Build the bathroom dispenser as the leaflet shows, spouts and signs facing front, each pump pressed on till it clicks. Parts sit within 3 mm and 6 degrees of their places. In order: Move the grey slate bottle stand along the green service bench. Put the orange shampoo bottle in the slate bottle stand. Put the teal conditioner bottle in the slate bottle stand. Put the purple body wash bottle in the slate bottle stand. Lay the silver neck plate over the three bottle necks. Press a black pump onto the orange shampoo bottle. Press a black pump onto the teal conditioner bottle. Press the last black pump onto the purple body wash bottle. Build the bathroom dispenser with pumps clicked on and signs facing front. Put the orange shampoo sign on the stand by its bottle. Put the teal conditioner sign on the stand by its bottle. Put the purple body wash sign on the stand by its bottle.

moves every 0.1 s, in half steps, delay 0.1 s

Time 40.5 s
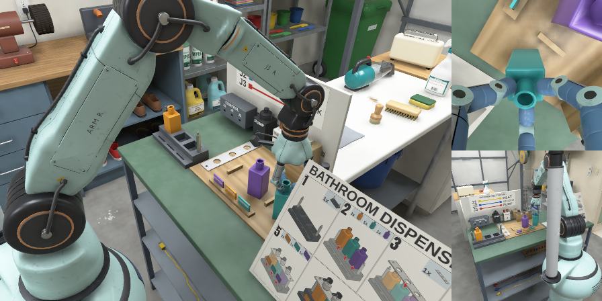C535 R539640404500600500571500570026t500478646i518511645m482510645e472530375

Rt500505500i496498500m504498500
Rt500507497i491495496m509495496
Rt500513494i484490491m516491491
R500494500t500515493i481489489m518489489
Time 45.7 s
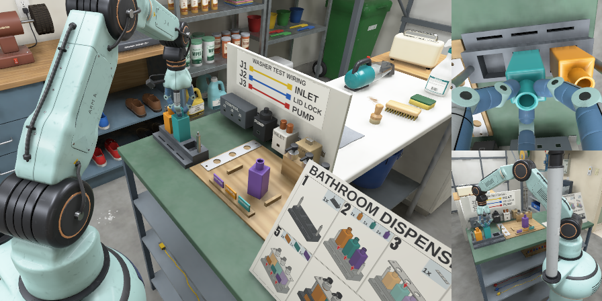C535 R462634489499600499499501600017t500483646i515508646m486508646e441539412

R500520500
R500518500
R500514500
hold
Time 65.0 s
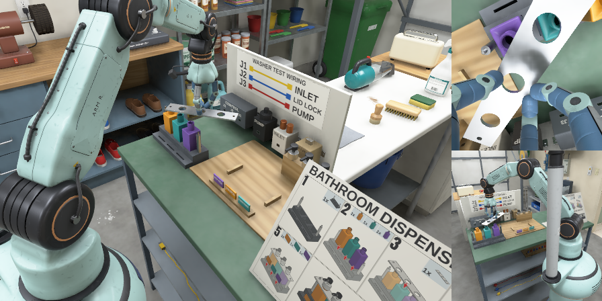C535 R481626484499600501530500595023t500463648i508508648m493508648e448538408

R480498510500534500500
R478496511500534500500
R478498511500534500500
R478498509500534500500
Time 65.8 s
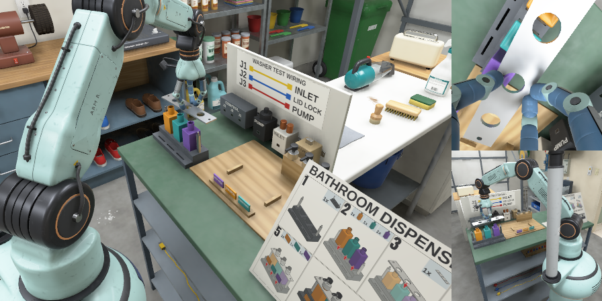C535 R471625489499600500574500567023t500463648i508508648m493508648e444538410

R472526511500510500500
R483532506
R495520503501500502500
R500506500
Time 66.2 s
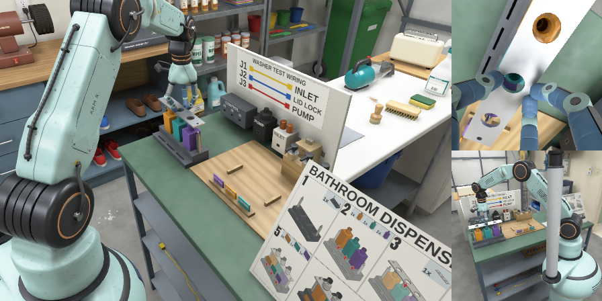C535 R465631492499600500580500560023t500463648i508508648m493508648e442540413

hold
hold
R502502499
R502506499
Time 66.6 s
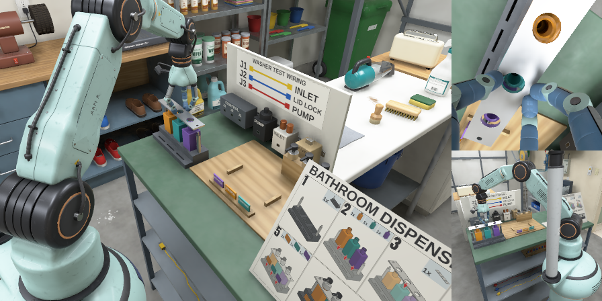C535 R465632492499600501580501560023t500463648i508508648m493508648e442540413

R501510497497500499500
R499512498
R500514500
R500516500
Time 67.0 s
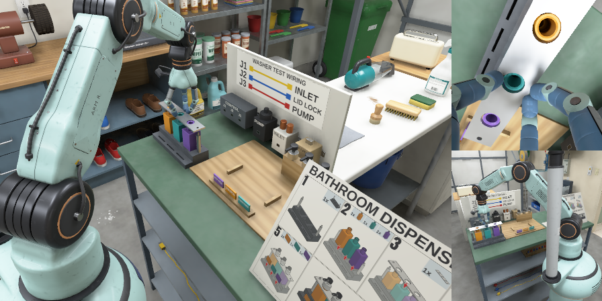C535 R466634491499600499580501560023t500463648i508508648m493508648e443541414

R500514500
R500512500
R500510500
R500510500
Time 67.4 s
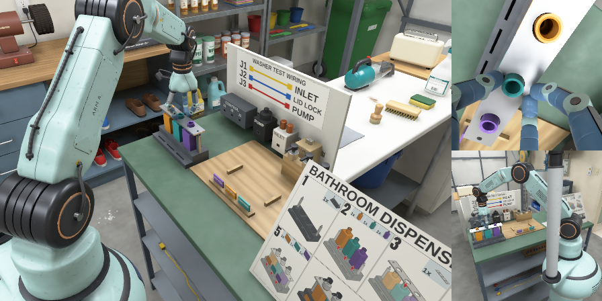C535 R466637491499600499580501560023t500463648i508508648m493508648e443542415

R500512500
R500512500
hold
R500502500
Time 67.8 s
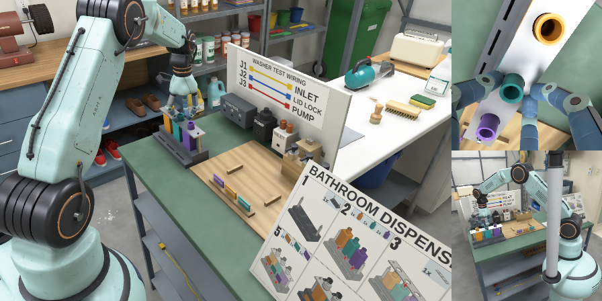C535 R466640491499600500580501560023t500463648i508508648m493508648e443543416

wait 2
Rt500478500i507504500m493504500
Rt500474500
Rt500474500i507505500m493505500
Rt500477496i506504500m492505500
R500500500t500496499i504500500m495501500
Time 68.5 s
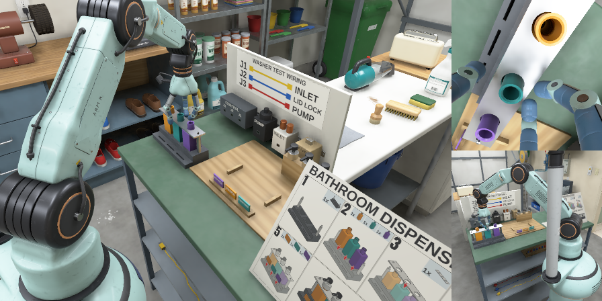C535 R466640492499600499580501560047t500440648i514511647m487511648e443543416

Rt500505500m497499500
Rt500510501i501498500
Rm500498499
Rt500503500
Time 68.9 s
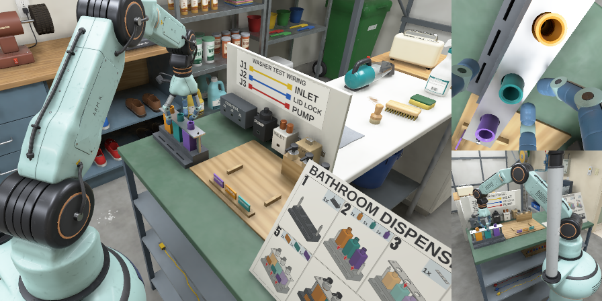C535 R466640492499600500580501560053t500439647i517511647m482512647e443543416

hold
Rt500501500
Ri501500499
R500496500t500508500i507503499m493504500
R502476499t500514500
R505454497t500513500i505503500
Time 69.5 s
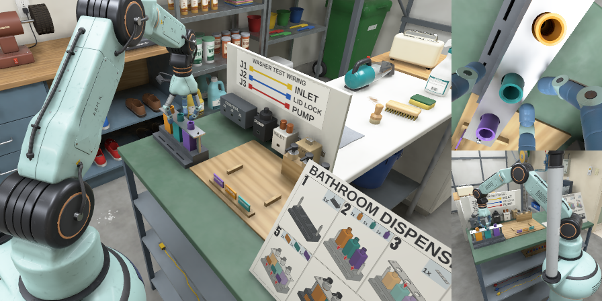C535 R466639491499600499580501560052t500446647i521512646m479512646e443543416

R523444489500496500500t500512500m498501500
R543450479500494500500t500512500
R566464467500486500500t500512500
R584478458500478500500t500506500i499500500m501499500
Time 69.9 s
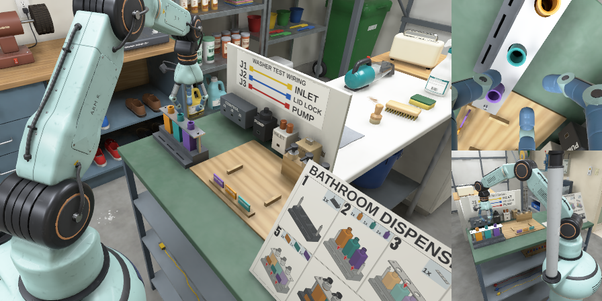C535 R472628488499600500578501563046t500463647i524514646m476514647e444539411

R591492453500472500500t500506498i491495497m509494497
R592500452500468500500t500505500i501500500m499500500
R587504455500466500500t500507498i494496497m506497497
R584508458499466498500t500502501i504502502m496503502
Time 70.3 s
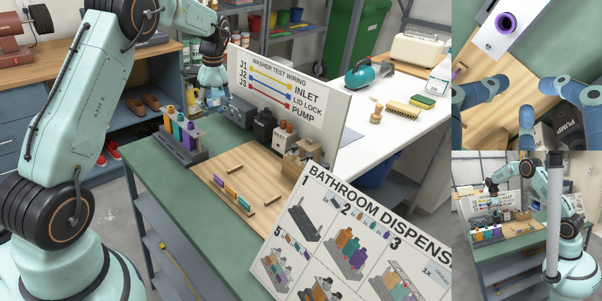C535 R492626478499600500562501579035t500471646i521512645m479512646e452537406

R581508460499466498500
R580508458499464498500m495503502
R578508459500466500500m498501500
R581508460500466500500i501501500
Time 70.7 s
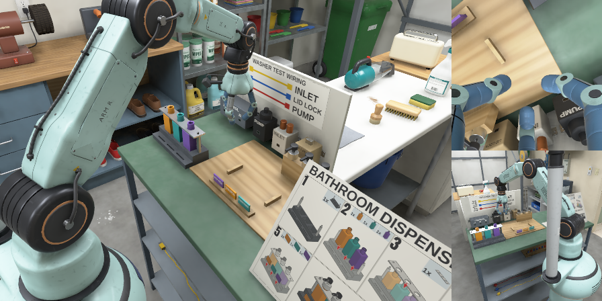C535 R510628468499600500538500592038t500472647i523513647m476514647e460539403

R584508458501466497500
R590508456501466497500
R591508453499470498500
R592508452499474498500
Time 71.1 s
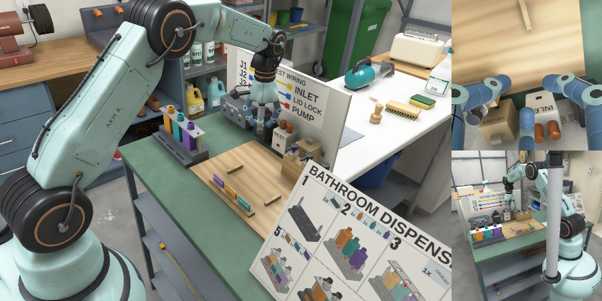C535 R529630458500600500513500599039t500472647i524514647m476514647e469542400

R588508457500482500500
R581508460500488500500
R560508468
R539506481
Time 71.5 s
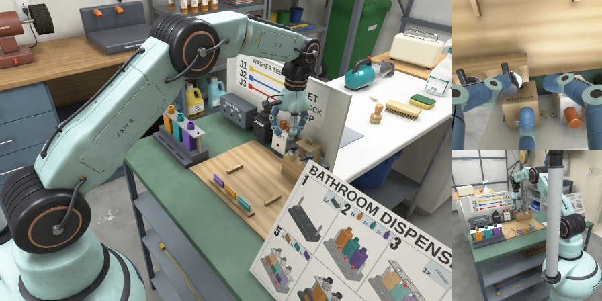C535 R546631450500600500501500600039t500472647i524514647m476514647e480550397

R520502490
hold
hold
hold
R499514498500504500500
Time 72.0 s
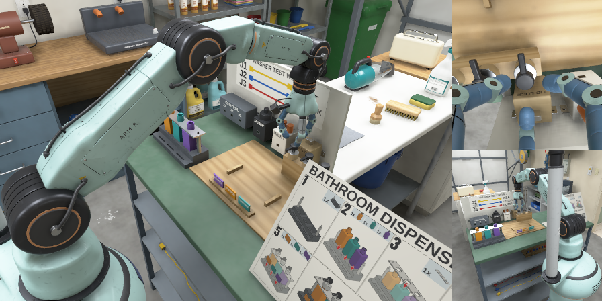C535 R551632447500600500501500600039t500472647i524514647m476514647e483553397

R498528496500506500500
R498530496
R501524497
R499514498
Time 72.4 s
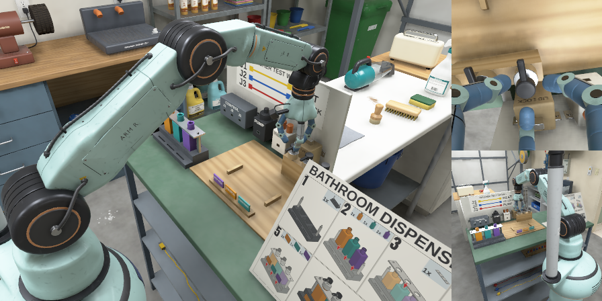C535 R551636446500600500504500600039t500472647i524514647m476514647e483553397

R500504500
hold
hold
Rt500507500i494497500m505497500
Rt500512500i490494500m510494500
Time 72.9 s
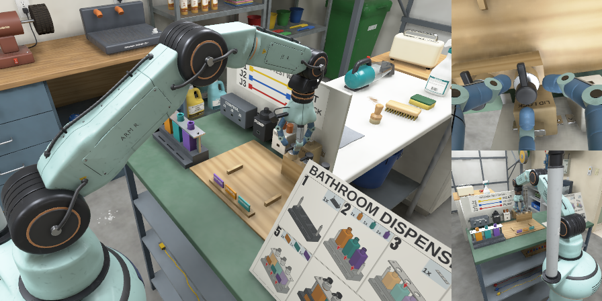C535 R551638446500600500504500600039t500472647i524514647m476514647e483553397

Rt500504499i496497499m504498499
Rt500514494i483490491m517490492
Rt500505498i495497498m504497498
Rt500515494i482490491m517490491
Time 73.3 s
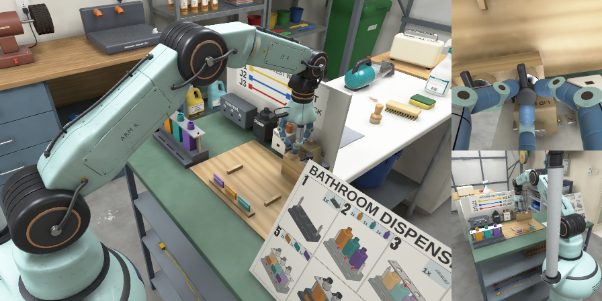C535 R551638446500600500504500600019t500483645i515509645m485509645e483553397

Rt500525486i470483478m529483478
Rt500529481i465480470m535480471
R500496500t500527483i468481474m533481474
R500478500t500525485i470482476m531482477
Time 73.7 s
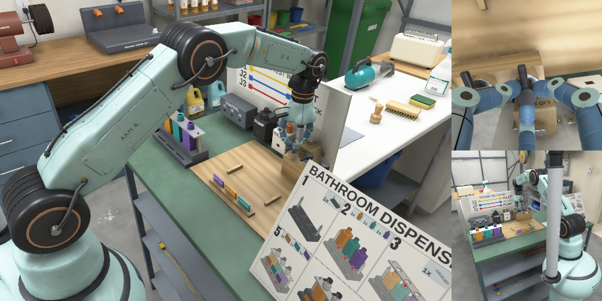C535 R551638446500600500504500600016t500485645i514508645m485509645e483553397

R500458500t500524486i471483477m529482478
R500436500t500523486i471483478m529483478
R500428500t500523487i472484479m528483479
R500436500t500522487
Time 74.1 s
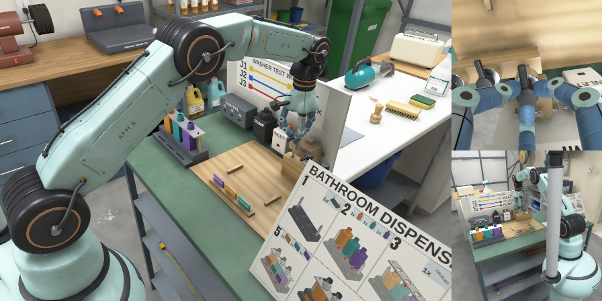C535 R551629446500600500504500600017t500484645i514508645m485509645e482551396

R501452502
R501474502i473484480m528484480
R500492500
hold
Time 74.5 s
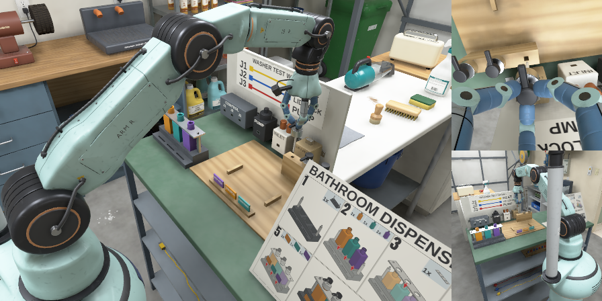C535 R551618446500600500504500600017t500484645i514508645m485509645e481550395

hold
R478496513
R452492526
R430486539
R414482547
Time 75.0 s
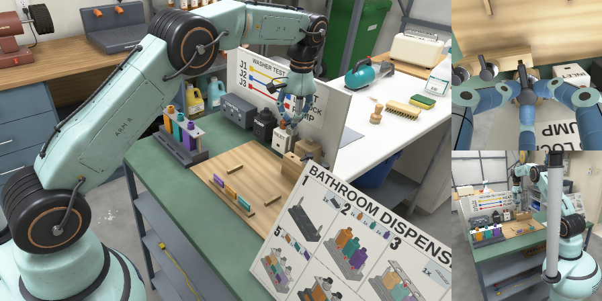C535 R548618448500600500504500600017t500484645i514508645m485509645e478547396

R407482550
R407482550
R406480553
R408482552
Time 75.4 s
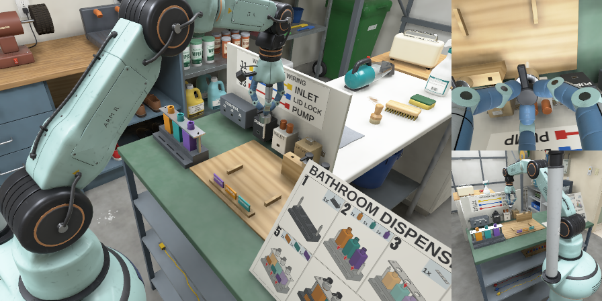C535 R527614460501600500504500600017t500484645i514508645m485509645e467539398

R405482551
R407482550
R407482550
R408482552
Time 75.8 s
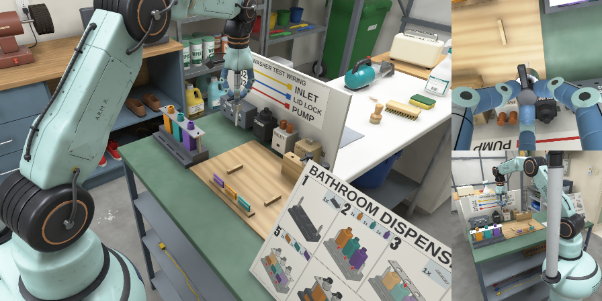C535 R506610472501600500504500600017t500484645i514508645m485509645e457536401

R408484552
R405486551
R407486550i472485480
R408488552
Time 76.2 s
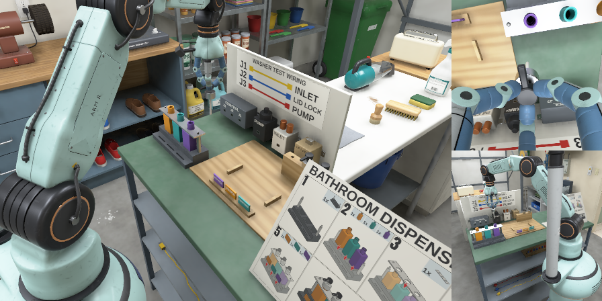C535 R487607482500600500504500600017t500484645i514508645m485509645e448535405

R408492552499502503500
R409496551
R416502546
R424510540
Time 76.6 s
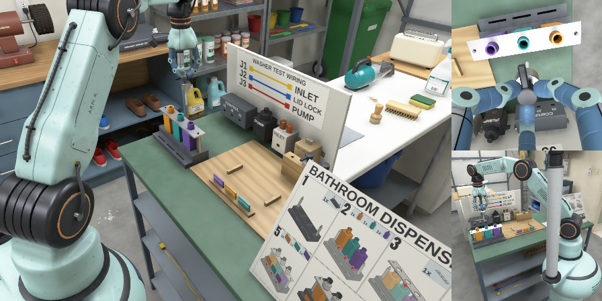C535 R464604495500600499505501600017t500485645i514508645m485509645e441539412

R449520527
R472526516
R490518507
hold
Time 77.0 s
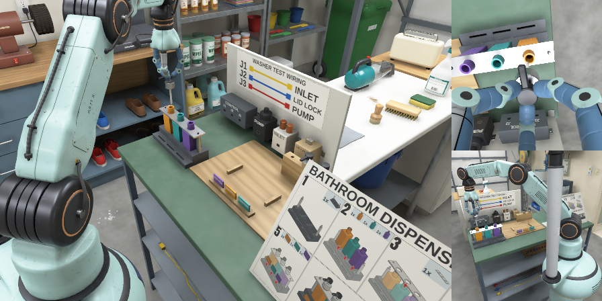C535 R452608502499600499505501600017t500485645i514508645m485509645e436543417

hold
hold
R499504498502498499500
R498510496
R498522496502498499500
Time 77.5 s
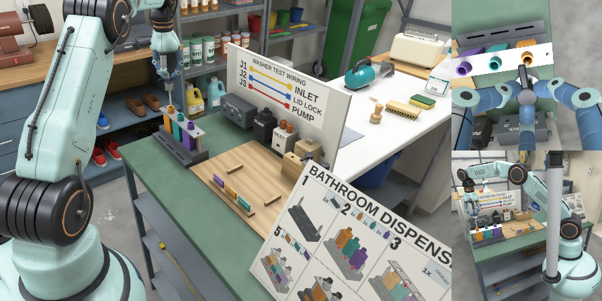C535 R452609502499600500504500600017t500485645i514508645m485509645e436542417

R500538500
R501550502
R500554500
R500548500
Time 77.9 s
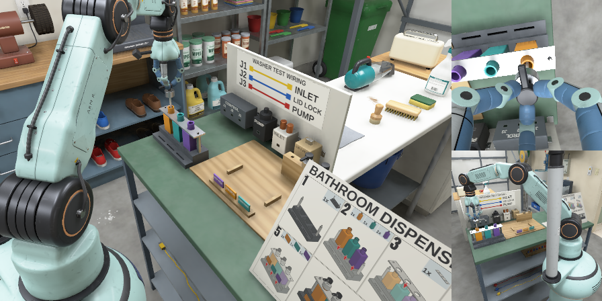C535 R452617502500600501503499600017t500485645i514508645m485509645e436542417

R500536500
R500518500500500500500
hold
hold
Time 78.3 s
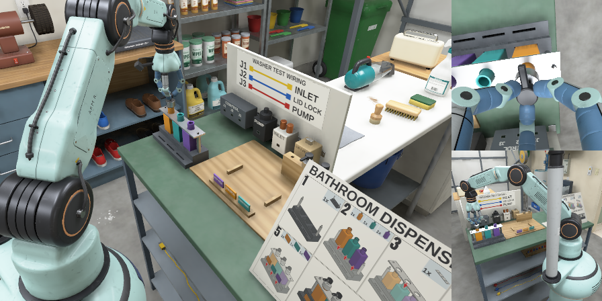C535 R452625502500600500503500600017t500485645i514508645m485509645e436544418

R497504499
R497510499
R500512500
R500512500
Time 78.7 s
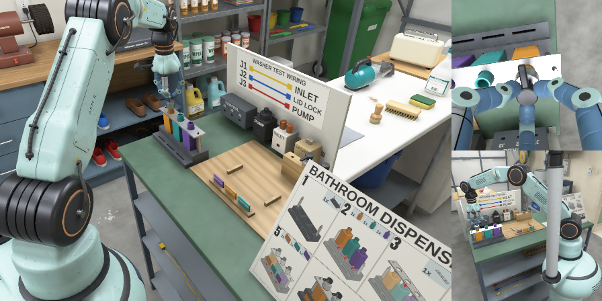C535 R452626502500600500503500600017t500485645i514508645m485509645e436544418

R500516500
R500520500
R500524500
R500526500
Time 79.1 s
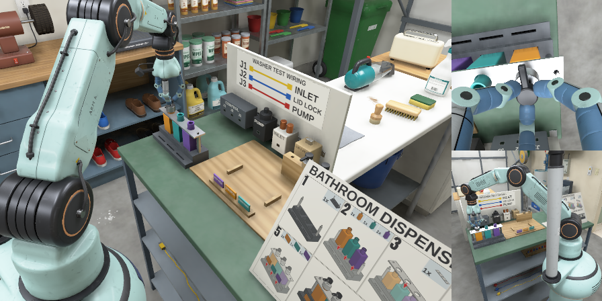C535 R452630502500600501503499600017t500485645i514509645m485509645e436545419

R500530500
R500536500t500522487i472483479m528483480
R500536500t500523486i471482478m529482478
R500532500t500524486i470482477m530481477
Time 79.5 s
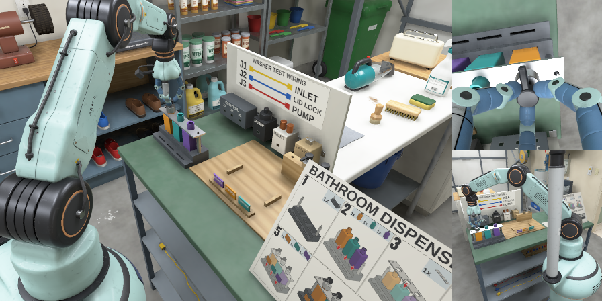C535 R452631502500600502503498600016t500485644i514509645m485510645e436545420

R500522500t500525484i468481474m532480475
R500510500t500527483i467480472m534480473
R501502502
R500494500
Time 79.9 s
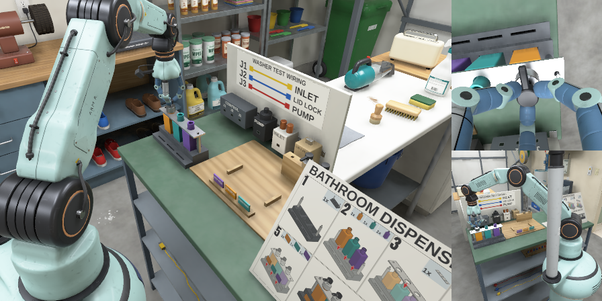C535 R452631502500600501503499600016t500485644i514509645m485510645e436545419

R500494500
hold
Rt500527483i468481474m533480474
hold
Rt500526484m532481475
R499502498i469481475
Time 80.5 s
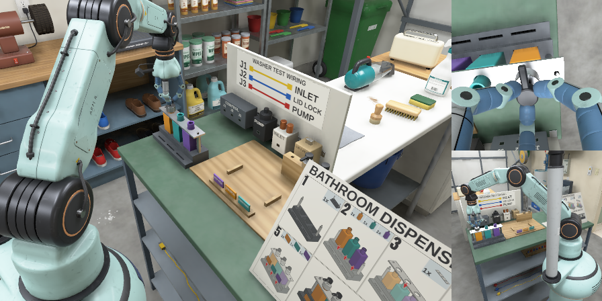C535 R452630502500600500503500600016t500485645i514509645m485509645e436545419

R500504500
R500504500
Rt500525485i469482476m531481476
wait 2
Rt500513493i483490490m517490490
Rt500501500i499500500m501500500
Rt500498500i502501500m498501500
Rt500496500i503502500m497502500
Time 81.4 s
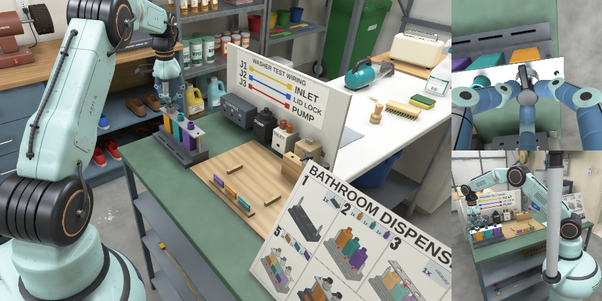C535 R452630502500600501503499600019t500484646i515510646m484510645e436545419

Rt500491500i507504500m493503500
Rt500490501i509504501m492504501
Rt500493501i506503501m495502501
hold
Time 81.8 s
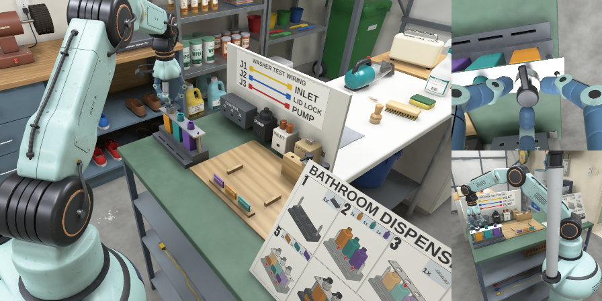C535 R452631502500600500503500600036t500474646i522513646m477514646e436545419

R502488499
R502468499
R515458490
R536464478
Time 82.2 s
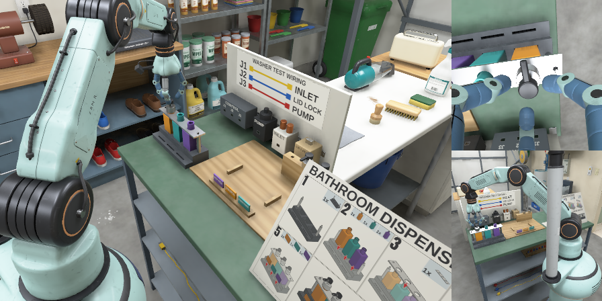C535 R452626502500600501503499600039t500473646i524514646m476514646e436544419

R561474465
R580486454
R590492447
R589498445
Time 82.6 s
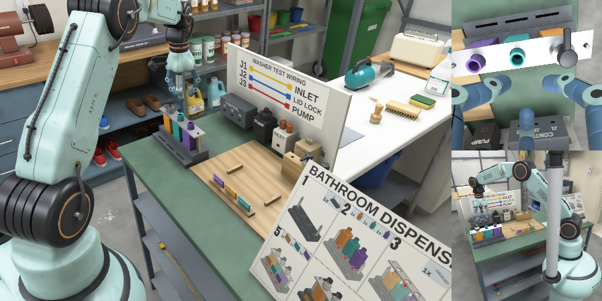C535 R467621493500600501503499600039t500473646i524514646m476514646e441539413

R589502445
R590506447
R590508447
R592510446
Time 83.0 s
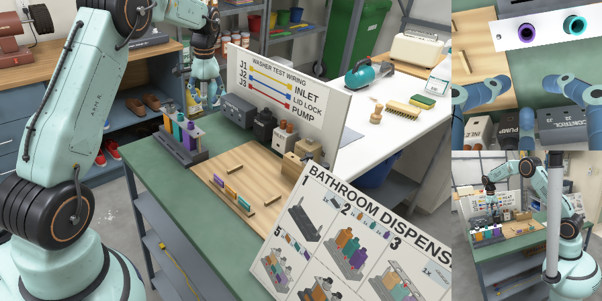C535 R486622481500600501503499600039t500473646i524514646m476514646e449536406

R591510444499498498500
R590510447
R590512447
R590514447
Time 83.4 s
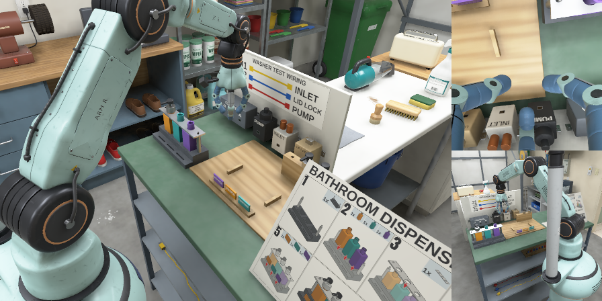C535 R506624468500600501502499600039t500473646i524514646m476514646e457536401

R588512448
R589512445
R589514445499498498500
R592514446
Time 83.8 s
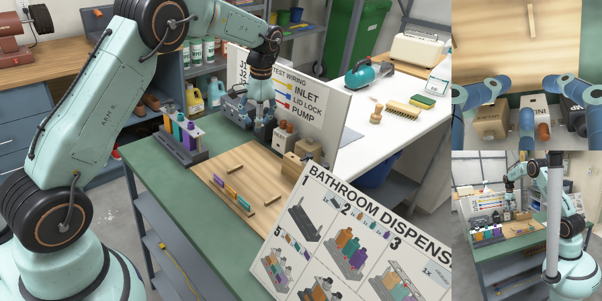C535 R526627456500600501502499600039t500473646i524514646m476514646e466539397

R590512447
R588514448
R586512449500500500500
R581512451
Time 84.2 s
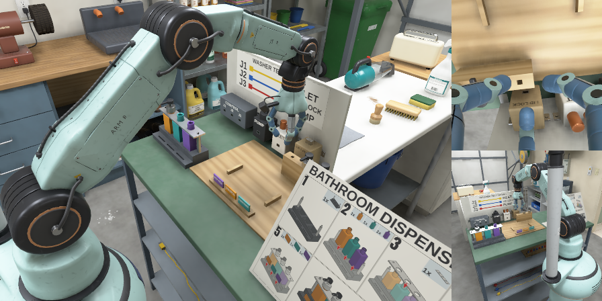C535 R546630444500600500501500600039t500473646i524514646m476514646e477545394

R571510458
R550506471
R531504481
hold
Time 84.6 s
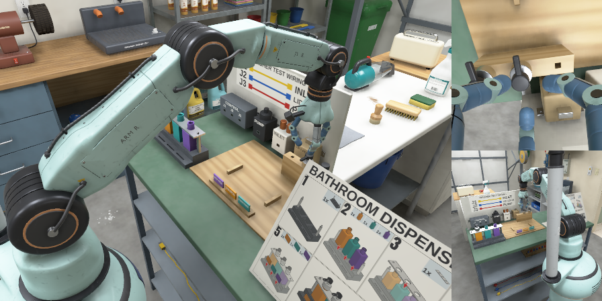C535 R559631436500600500501500600039t500473646i524514646m476514646e486552391

hold
hold
R499514498500502500500
R500528496500504500500
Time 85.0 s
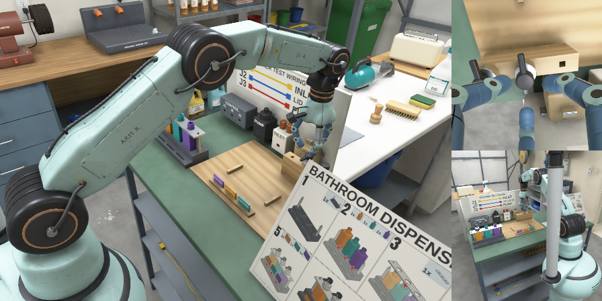C535 R560632435500600500501500600039t500473646i524514646m476514646e487553391

R500530496
R499524498
R500514500
hold
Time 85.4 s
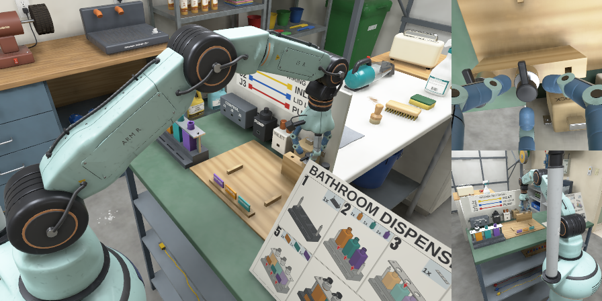C535 R560638435500600500503500600039t500473646i524514646m476514646e488554391

hold
hold
Rt500511500i490494500m509494500
Rm510494500
Rt500505500i496497500m504498500
